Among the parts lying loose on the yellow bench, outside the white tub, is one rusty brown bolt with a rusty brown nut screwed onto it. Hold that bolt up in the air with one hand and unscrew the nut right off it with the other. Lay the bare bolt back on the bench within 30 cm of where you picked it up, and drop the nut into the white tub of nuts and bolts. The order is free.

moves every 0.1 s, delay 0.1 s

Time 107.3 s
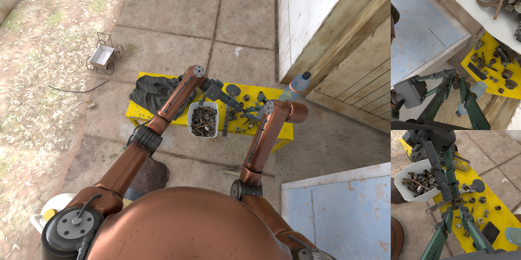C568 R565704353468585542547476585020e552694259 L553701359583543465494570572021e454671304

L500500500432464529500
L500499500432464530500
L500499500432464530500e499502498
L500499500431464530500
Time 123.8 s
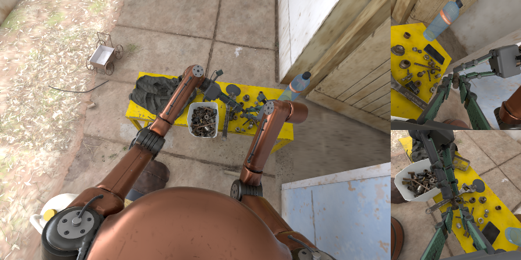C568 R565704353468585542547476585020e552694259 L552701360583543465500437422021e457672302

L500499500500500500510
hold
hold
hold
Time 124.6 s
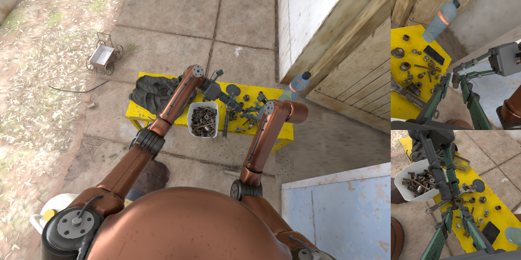C568 R565704353468585542547476585020e552694259 L552701359583543466491450414031e456672302

L500499500565534473500
L500499500568535472500
L500499500568536471500
L500499500568536471500
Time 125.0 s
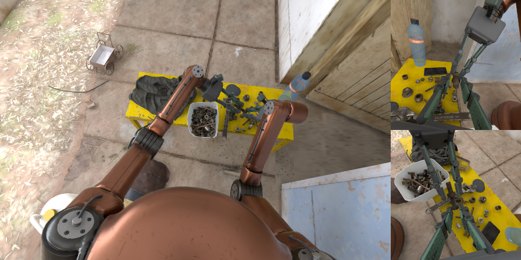C568 R565704353468585542547476585020e552694259 L552701360583544466454522414031e455672302

L499500500569536471500
L499500500569536471500
L499500499569536471500
L500499499569536471500
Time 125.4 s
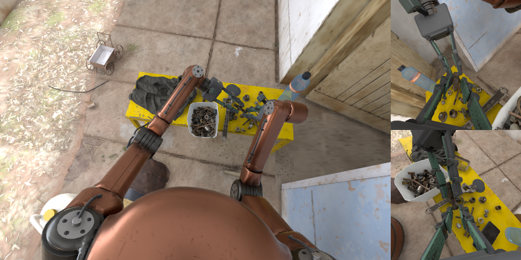C568 R565704353468585542547476585020e552694259 L552701360583543466447581474031e454671303

L501499499569536471500
L500499500569536471500
L500500500568536471500
L500500500568536471500
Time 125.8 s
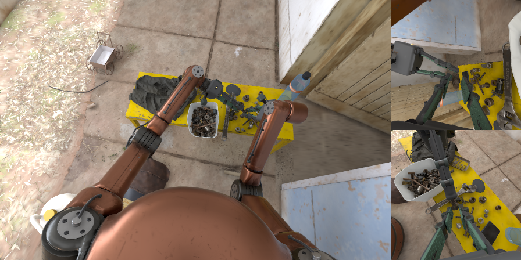C568 R565704353468585542547476585020e552694259 L552701360583543466479582553031e453671304

L500500500568536471500
L500499500569536471500
L500499500569536471500
L500499499569536471500
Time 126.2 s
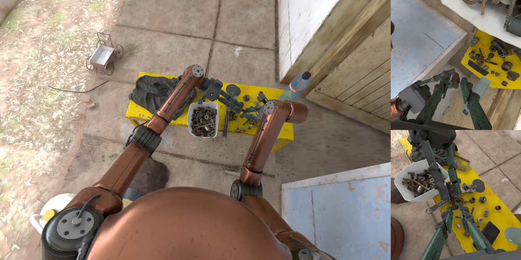C568 R565704353468585542547476585020e552694259 L552701360583543465526525593031e453670304

L500499499569536471500
L499500500569536471500
L499499500569536470500
L499500500569536470500
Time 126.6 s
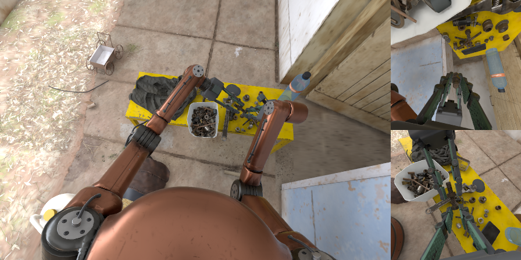C568 R565704353468585542547476585020e552694259 L552701360583544465554450567031e452670304

L500499500565534472500
L500499500549525479500
hold
hold
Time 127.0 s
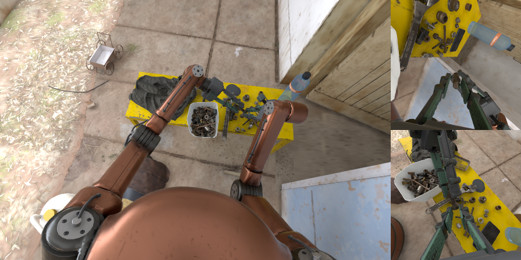C568 R565704353468585542547476585020e552694259 L552701360583543466549413510031e452670305

L500500499
hold
hold
L500500500500500500486
hold
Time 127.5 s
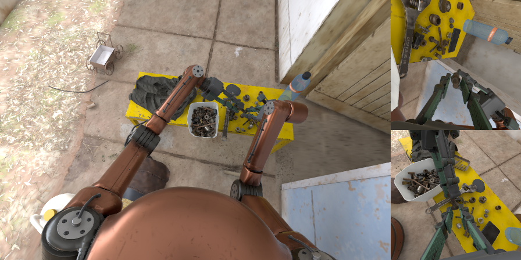C568 R565704353468585542547476585020e552694259 L552701360583543466548413506031e452670304

hold
hold
hold
hold
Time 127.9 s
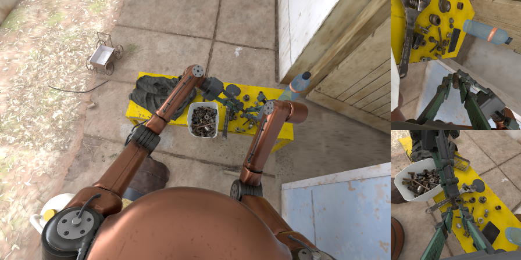C568 R565704353468585542547476585020e552694259 L552701360583543466548413506021e452670305

L500499499497498501500
L500499499480490509500
L500499499460479517500e499498501
L500499500443471524500
L500499500435466527500
